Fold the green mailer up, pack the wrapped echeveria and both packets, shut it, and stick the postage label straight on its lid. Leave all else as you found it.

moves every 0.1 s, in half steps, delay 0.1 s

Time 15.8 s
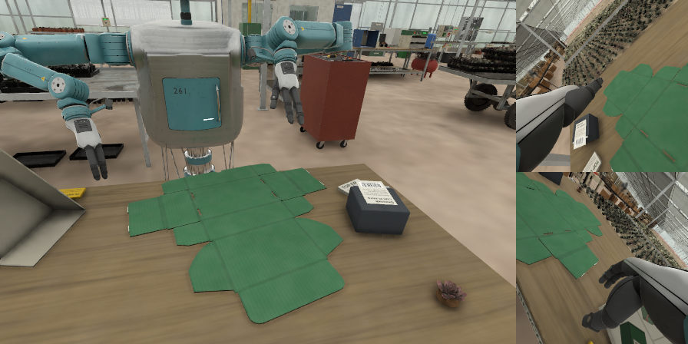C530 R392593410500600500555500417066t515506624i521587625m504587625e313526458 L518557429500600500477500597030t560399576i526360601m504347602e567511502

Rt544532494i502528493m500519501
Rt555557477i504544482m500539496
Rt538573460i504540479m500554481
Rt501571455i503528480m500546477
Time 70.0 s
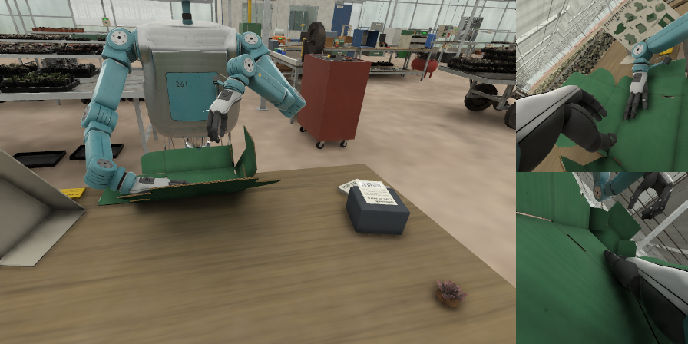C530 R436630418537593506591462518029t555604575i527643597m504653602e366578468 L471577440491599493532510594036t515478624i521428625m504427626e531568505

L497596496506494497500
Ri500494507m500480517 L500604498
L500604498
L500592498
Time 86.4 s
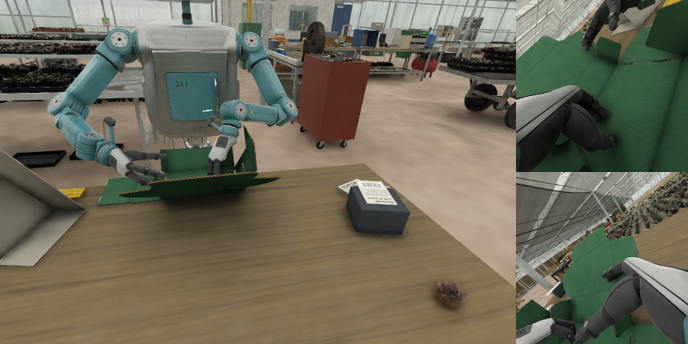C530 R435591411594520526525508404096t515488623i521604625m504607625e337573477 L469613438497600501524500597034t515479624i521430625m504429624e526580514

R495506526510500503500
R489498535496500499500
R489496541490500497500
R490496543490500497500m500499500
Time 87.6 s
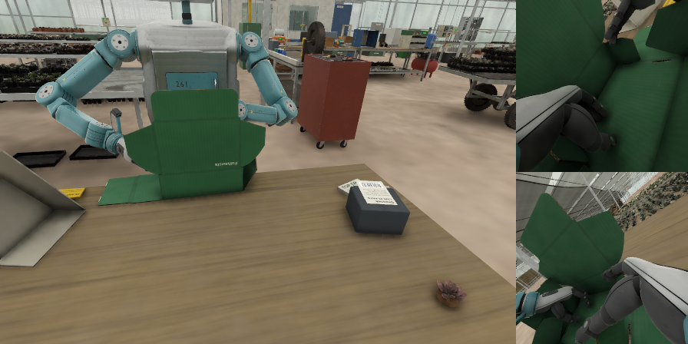C530 R429593435594521527525510404096t515488623i521604625m505606625e321567487 L469613438497600501524500597034t515479624i521430625m504429624e526580514

R497524510473500492500
R495522505478500495500m498499501
R498518502488500498500
Rt491501500
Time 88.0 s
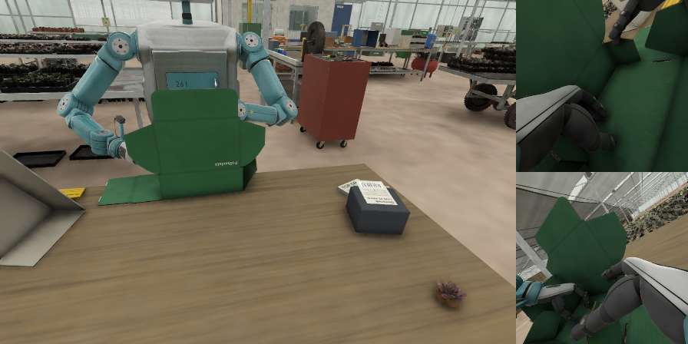C530 R428596437595521524526493404096t523487623i521604625m504607625e326580500 L469613438497600501524500597034t515478624i521429625m504429624e526580514

Rt488501500
Rt486501499
R501510496498500500500t488503501i500498501m499496500
R501512490t491509502i500492501m500491500
R504514484496500499500t492514502i500489501m500488500
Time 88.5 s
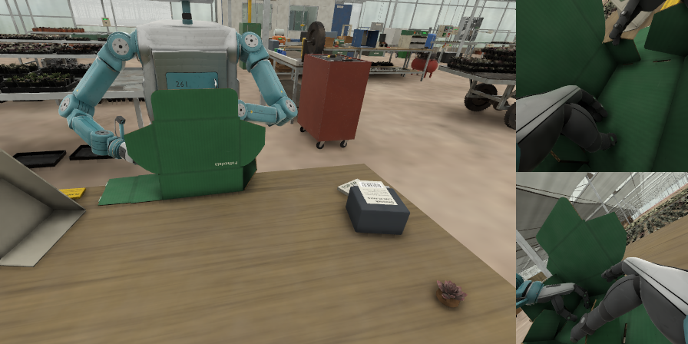C530 R428596437595521523526492404096t522487623i521604625m504606625e327581500 L469613438497600501524500597034t515478624i521429625m504429624e526580514

R504514484494500499500t492513501i500489500m499488500
R504512486t491509500i500491499m499488500
R504512488496500499500i500493499m499490500
R504512488i500497500m499495500
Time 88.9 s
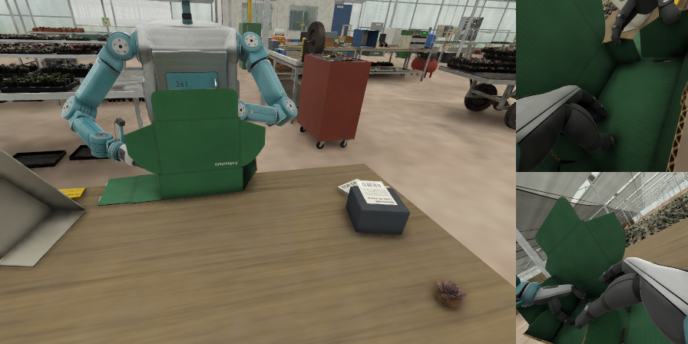C530 R429596435595521523525490404073t524503626i521590626m505593625e329582500 L469613438497600501524500597034t515478624i521429625m504429625e526580514

R503512490496500499500t491500497i500498500m499496500
R505514491t491499500i500495500m499497500e514510500
R503514490498500500500t492516499i500485499m499491499e512510500
R504514488496500499500t494531495i499478497m499488498e514510500
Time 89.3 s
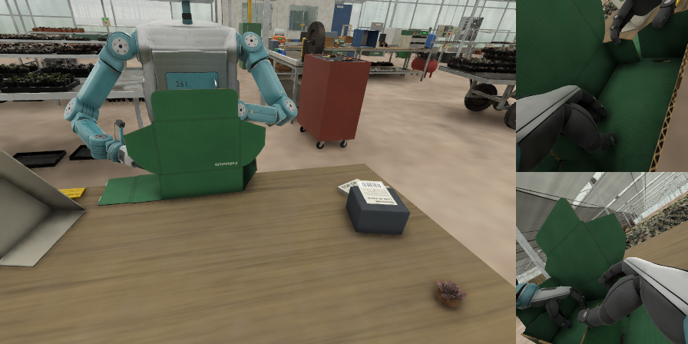C530 R429596433595521522525488404062t524508625i521585625m506585625e331584499 L469613438497600501524500597034t515478624i521429625m504429625e526580514

R504514488t494523496i499486498m498493499
R504512488498500498500t495509498i500499500m498500500
R503512490t496492501i500509502m498504501
R501512490500502500500t496487502i501511502m498506501
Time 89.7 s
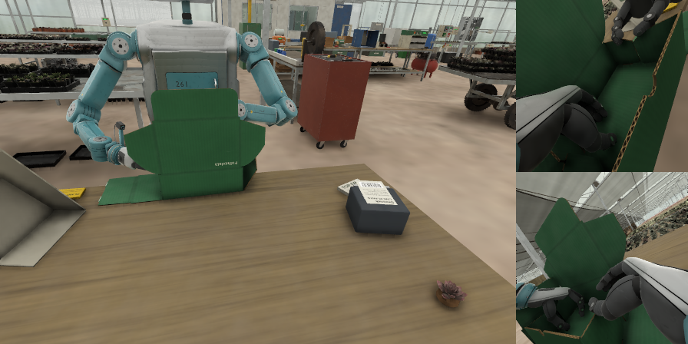C530 R430597431595520522525484405024t519532622i520567623m506576624e334585499 L469613438497600501524500597034t515478624i521429625m504429625e526580514

Rt496486502i500509501m498506501
Rt496487502i500507500m498506501
Rt496487501i500505500
Rt495488501
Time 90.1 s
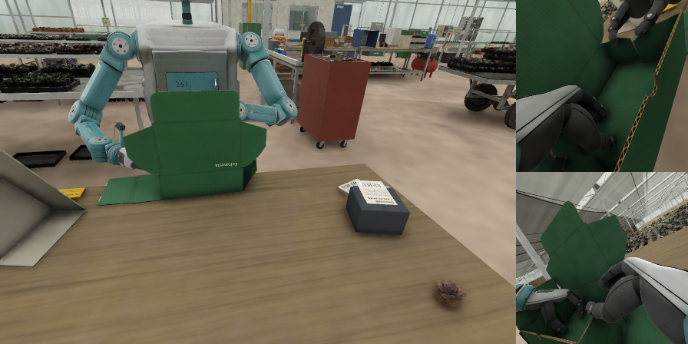C530 R430596430596520521525483405041t520524624i521579625m506580625e334586499 L469613438497600501524500597034t515478624i521429625m504429625e526580514

R502516498i500502500m498503500
Rt494490500i500502500
hold
Rt494491500
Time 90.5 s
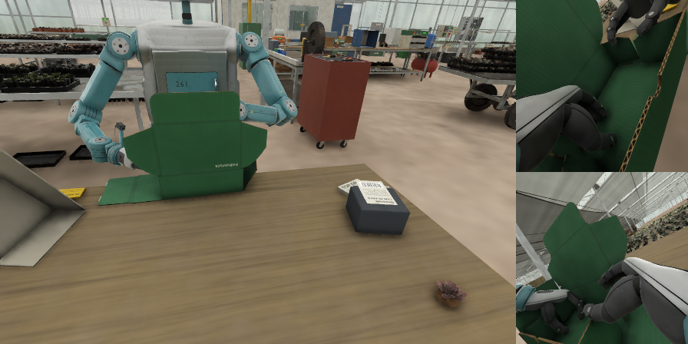C530 R430596430596520521524483405048t522519624i521583625m506583625e334586499 L469613438497600501524500597034t515478624i521429625m504429625e526580514

Rt493491500i500501500
L502514502
L502494502t500503501i500495501m500495501
L502464500t500513501i500486501m500486501
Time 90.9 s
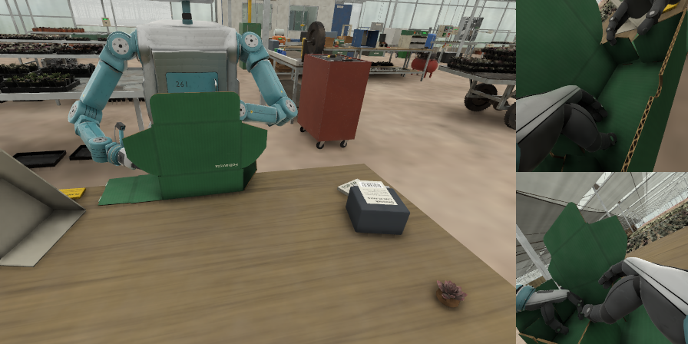C530 R430596430596520521524483405051t522518624i521584625m507583625e334586499 L469613439497600501524500597034t515478624i521429625m504428625e526580514

Rm497502500 L501426496t500521500i500479500m500481500
L500402498t500518500i500483500m500483500e511464465
L500394498498502502500
L504396499496504501500
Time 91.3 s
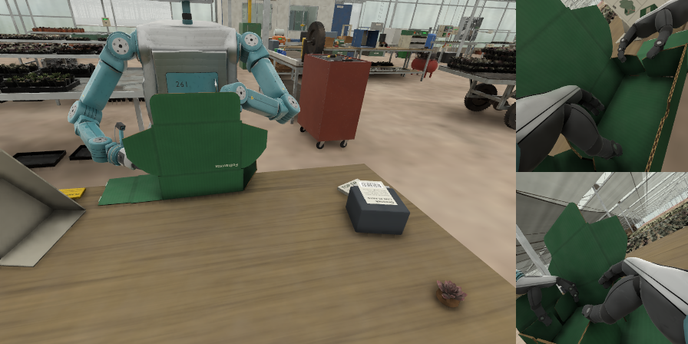C530 R430596430596520521524483405052t522517624i521584625m507584625e334586499 L470597439497600500524500597074t515497625i521408626m504409625e528576509

L512410504489510505500
L519426506481516510500
Rt493492500 L525444507476520511500
L527458508474522513500
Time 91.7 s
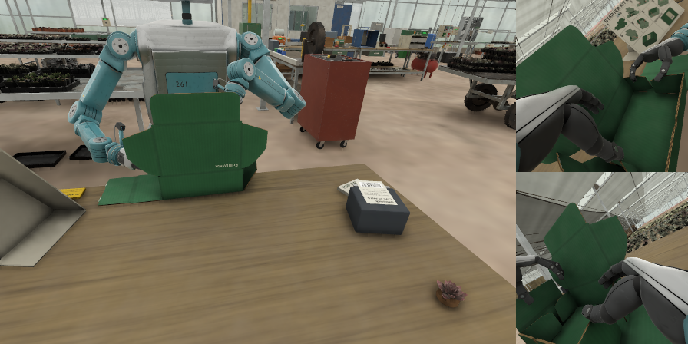C530 R430596430596520521524483405052t522517624i521584625m507584625e334586499 L472579440491599490532512594078t515500625i521407626m504407626e532569507

L525464507474522513500
L527466509474520513500
L527464508472520513500
L527464508472522513500
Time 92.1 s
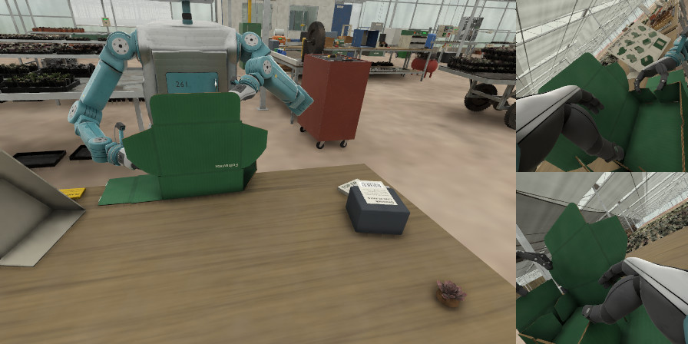C530 R430596430596520521524483405053t522517624i521584625m507584625e334586499 L478570441480594473544533584078t515500625i521407626m504407626e542569517

L527468508474522513500
L529470510474520513500
L535478511472520513500
L541486513472520513500
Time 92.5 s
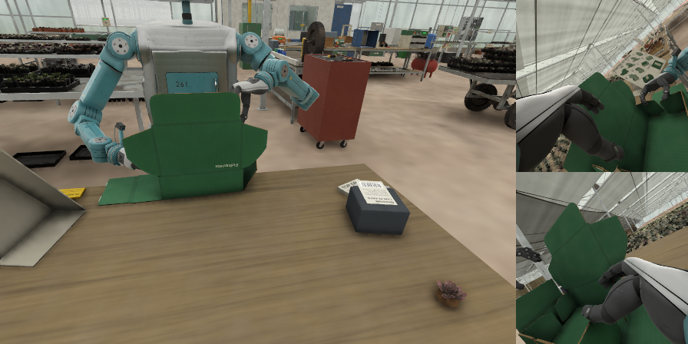C530 R430596430596520521524483405053t522517624i521584625m507585625e334586499 L483563443466585459552553567078t515500625i521407626m504407626e549567529

L548498516474520513500
L554506519474518515500
L556512521472518515500
L556516521470518514500
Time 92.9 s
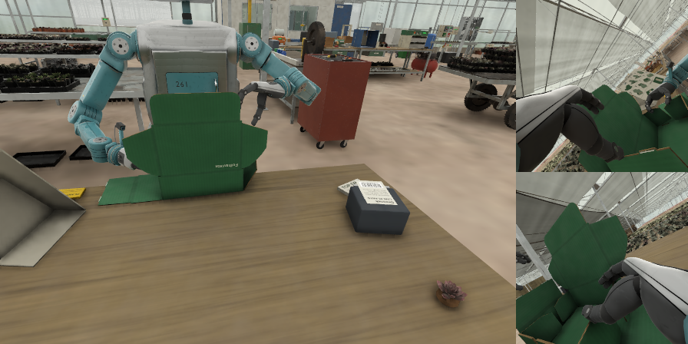C530 R430596430596520521524483405053t522517624i521584625m507585625e334586499 L493562447452572449554570547078t515500625i521407626m504407626e554565543

L550526520470516512500
L542540519468514512500
L528558518466512512500
L517574512466508510500
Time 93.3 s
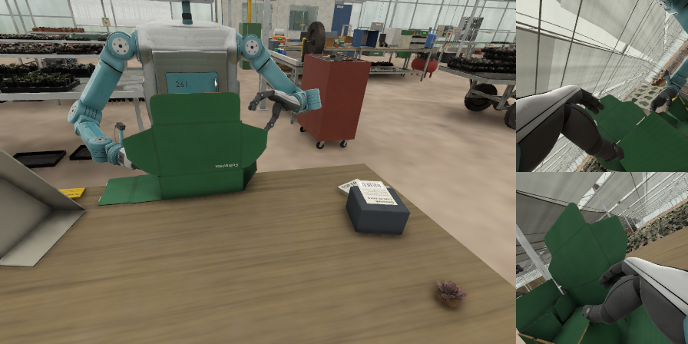C530 R430596430596520521524483405053t522517624i521584625m507585625e334586499 L503567451440553440550583524078t515500625i521407626m504407626e545578550

L507588511467506506500e434552498
L501594510467506504500e439542490
L493592505469506502500e448532479
L484582498476506499500
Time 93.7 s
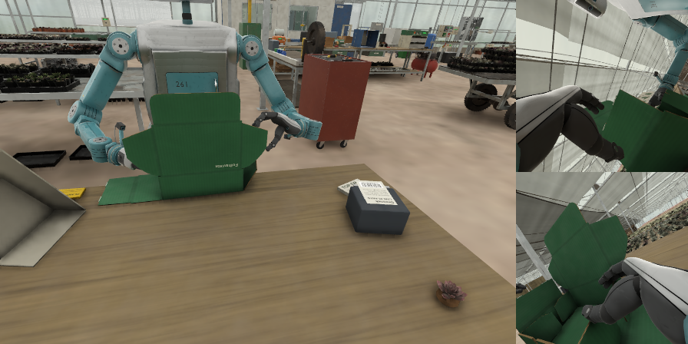C530 R430596430596520521524483405053t522517624i521584625m507585625e334586499 L505584453436534431546589501078t515500625i521407626m504407626e531589551

L470552484487508494500
L457524470497510492500
L452506464501510492500
L452502464503510492500
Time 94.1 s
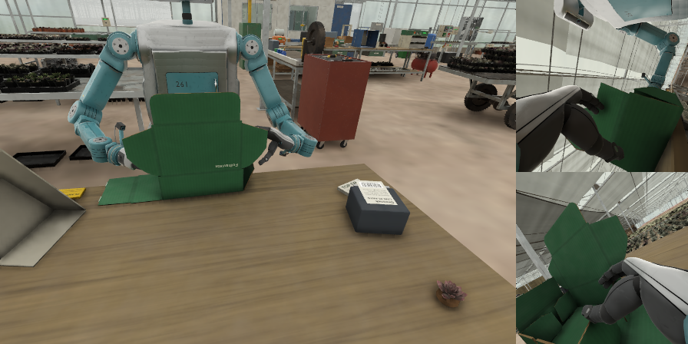C530 R430596430596520521524483405053t523517624i521584625m507585625e334586499 L498594449432530433549587490078t515500625i521407626m504407626e524592543

L452502464505508493500
L454502464505508493500
L460502469506506487500
L467502474509502479500i500500499
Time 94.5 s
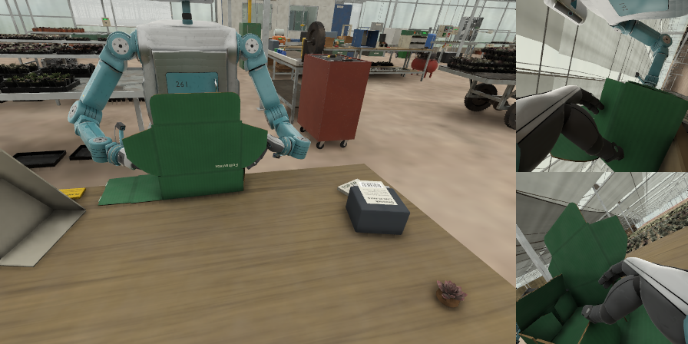C530 R430596430596520521524483405053t522517624i521584625m507585625e334586499 L489594443430534437552585489078t515500625i521407626m504407626e522592535

L476504481512498471500
L484506486514498468500e534482498
L487508488514496466500
L487508488514496466500i501500500
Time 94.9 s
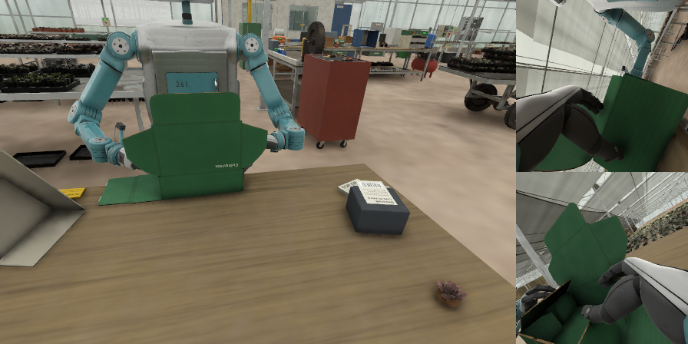C530 R430596430596520521524483405053t523516624i521584625m507585625e334586499 L484595439440555441570572496078t515500625i521406625m504407626e526589533

L485508488514496468500
L485506488514496468500
L485508488514496466500i500500501
L485508488514494466500
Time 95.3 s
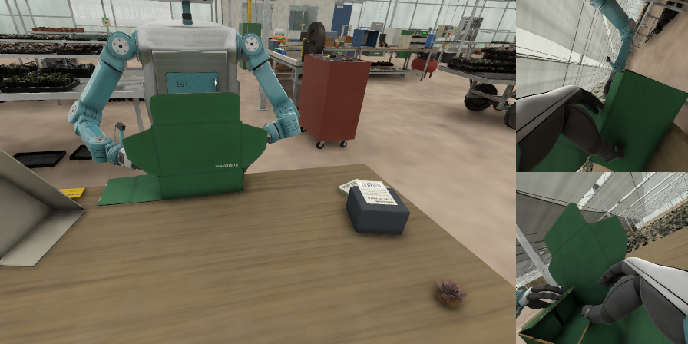C530 R430596430596520521524483405053t523516624i521584625m507585625e334586499 L482598437458573447585553505078t515500625i522406625m504407626e532585530

L489508489512496471500i500501501
L491506491509496479500
L495504493506498487500
hold
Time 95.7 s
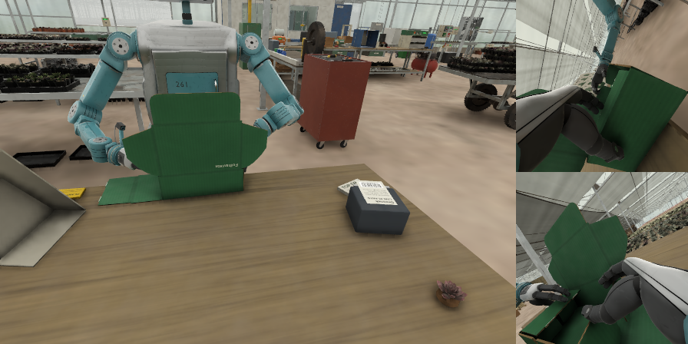C530 R430596430596520521524483405053t523516624i521584625m507585625e334586499 L480599435473583451593536511078t515500625i521406626m504407626e535580525

L500502498t500498500m500501500
Lt500494501i500504501m500502500
Lt500489501i499507501m500504500
hold
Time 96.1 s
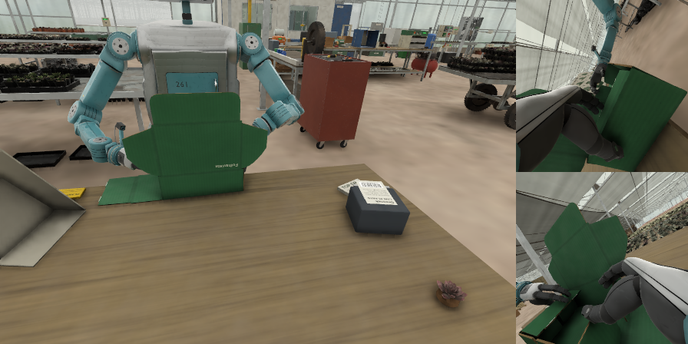C530 R430596430596520521524483405053t523516624i521584625m507585625e334586499 L480599435475584452593534511076t515498625i521407626m504408626e535580524

hold
L499508496505496491500t500496500i500501500m501500500
L499514494510492481500t500497500m500499500
L501516492513490479500
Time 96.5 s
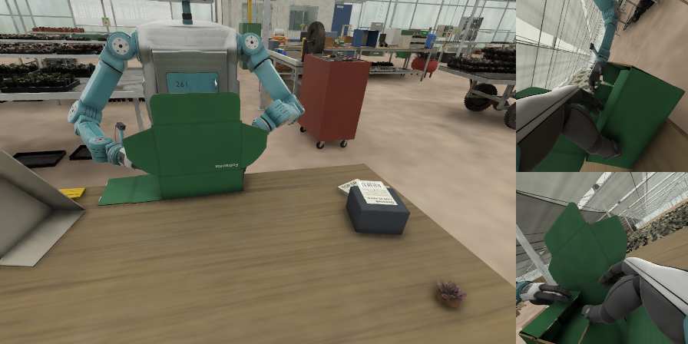C530 R430596430596520521524483405053t523516624i521584625m506585625e334586499 L481600435480586453595529514070t515495625i521410626m504410626e535579524

L501518492515490480500t501498500i500502500m500501500
L503518492514492484500i500503500
L505518493514494488500t501498500
L505518495513494490500t500498500i500503500m500501500
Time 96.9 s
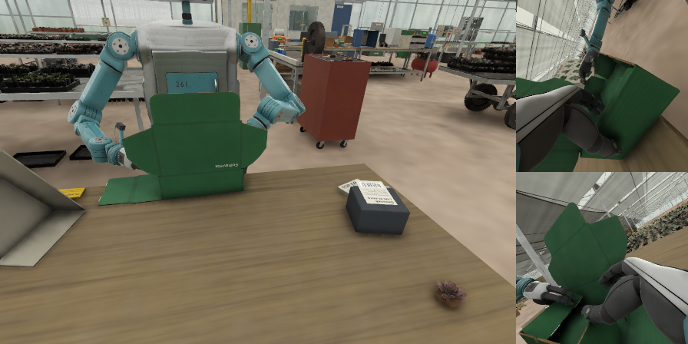C530 R430596430596520521524483405053t522516624i521584625m507585625e334586499 L481603434494592461596515522068t515493625i521410626m504411626e535577519

L506518497513496492500t500498500m500502500
Lt500498500i500503500
L502506498t500498500i500503500m500502500
Lt500498500
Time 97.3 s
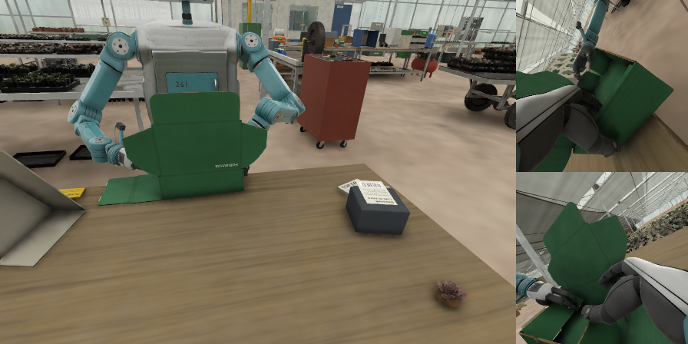C530 R430596430596520521524483405053t523516624i521584625m506584625e334586499 L483606434499595468596510525064t515491625i521412626m504412626e534576516

R500502498500500500500 L500500498t500498500i500503500m500502500
Li500503500
R500504498 Lt500497499i500504499m500502499
Lm500502499
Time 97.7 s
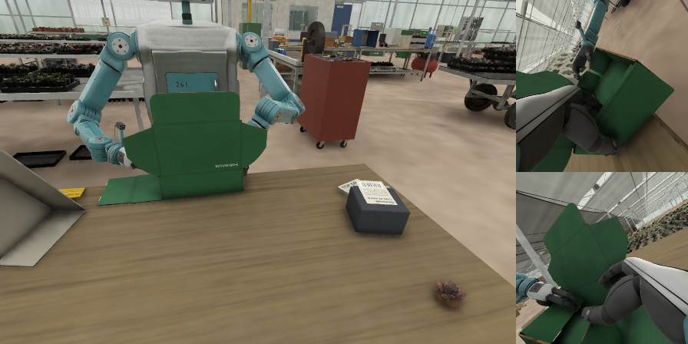C530 R430596430596520521524483405055t521514624i521584625m505584625e334585499 L482606434499595468596510525061t515489625i521413626m504414626e534576516

Lt500497499i500505500m500503500
Lt500496499i500506500m500504500
L502504500502500500500t500495500i500507500m500504500
L504512499506500499500m500504500
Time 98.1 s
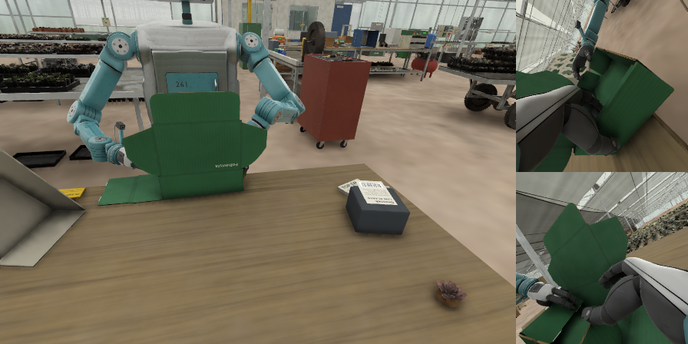C530 R430596430596520521524483404056t521514624i521584625m505584625e334585499 L483606434499595468596509525055t516486624i521415625m504418625e534576516

L506518497508498497500t500495500i500507500m500503500
L506522499508498497500t500495500m500503500
L506522499506498497500t500495500i500505500m500503500
L502518498504500499500t500496500i500505500m500503500
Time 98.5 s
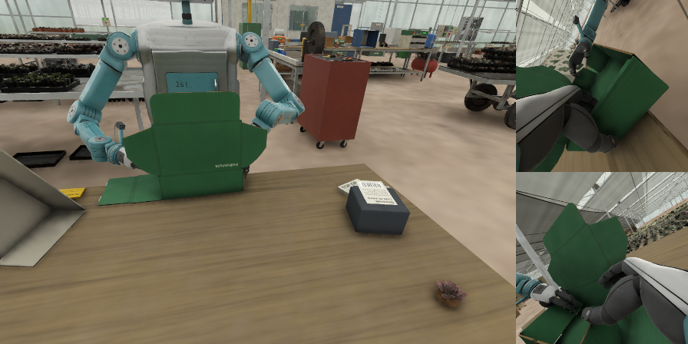C530 R430596430596520521524483404056t521514624i521584625m505584625e334585499 L484609434501596473596507526045t515482624i521421625m504422625e533576515

L500516498504500501500t500496500i500505500m500504500
L500512500t500495499i500505500m500504500
L500508500t500493499i500505500m500504500
L500506500t501492499i500505500m500504500
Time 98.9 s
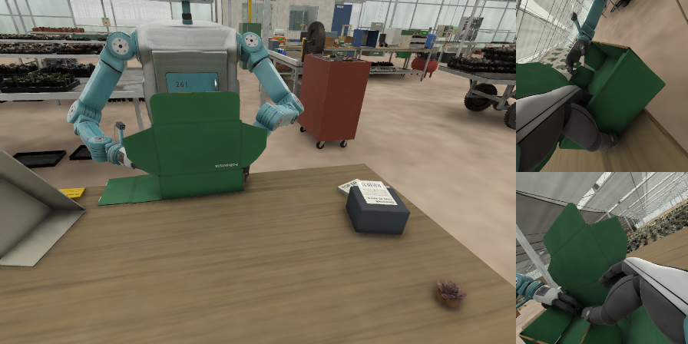C530 R430596430596520521524483404056t521514624i521584625m505584625e334585499 L484612434501597475596506526038t515479624i521426625m504426625e533576515

Lt501491498i500506499m500504499
Lt501493499m500503500
Lt501495500i500502500
Lt501498500i501500500m500500501
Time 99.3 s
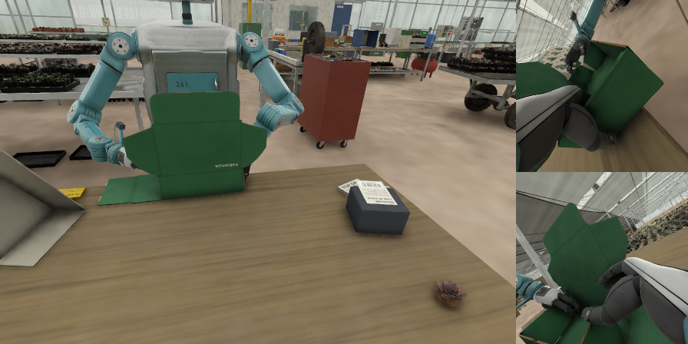C530 R430596430596520521524483404056t521513624i521584625m505584625e334585499 L485612434501597475596506527032t515477624i521429625m504430625e533576515

Lt501492499i500503500m500501500
L500502500t502485497i500507499m500504499
L504500501t502482496i499509498m500506498
L504500501500500502500t502482496i500510498m500506499
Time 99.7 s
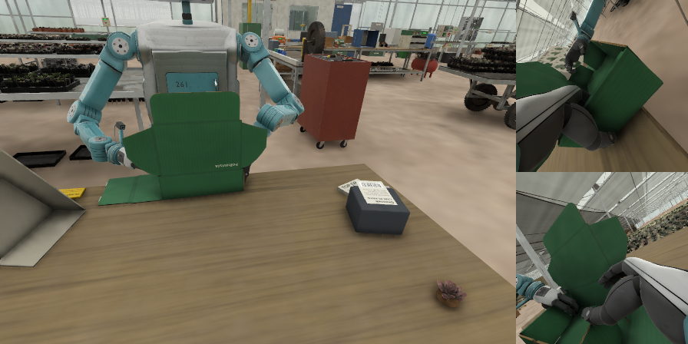C530 R430596430596520521524483404056t521513624i521584625m505584625e334585499 L485612434501597475596506527028t515474624i521431625m504431625e533576515

L506500501499502506500t502484496i500510498m500506499
L508498503499502508500t502484495i500511497m500507498
L510498503497502508500t502483495i499513497m500509498
L510498501497502508500t502482495i499515496m500510497
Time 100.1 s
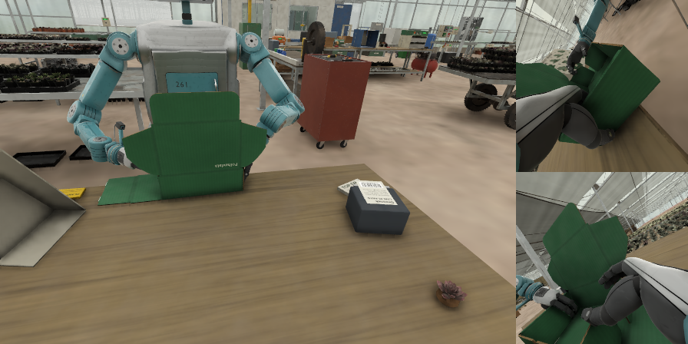C530 R430596430596520521524483404057t521513624i521584625m504585625e334585499 L486612435497597475596510525024t516470623i521431625m504432625e534576516

L510500501497502508500t502483495i499515496
L510500499497500508500t502482494i499515495m500510496
L508500501t502483494i499515495m500510497
L506500501500500502500t502483494i500515495
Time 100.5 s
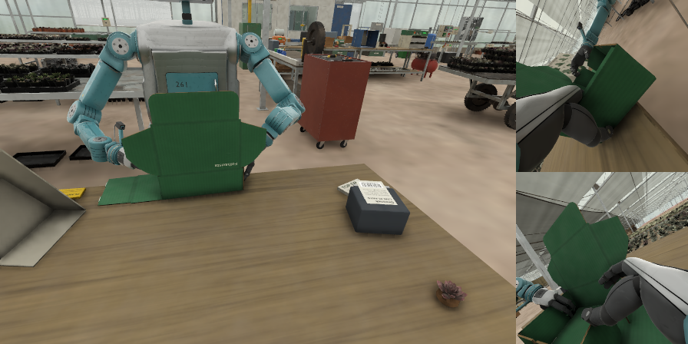C530 R430596430596520521524483404057t520513624i521584625m504585625e334585499 L487612435491596473596515524012t516464622i521437624m504436624e535577518

L506500501t502484494m500509497
Lt502483493i500512496m500508497
Lt502483493i499512496m500508497
Li499513495
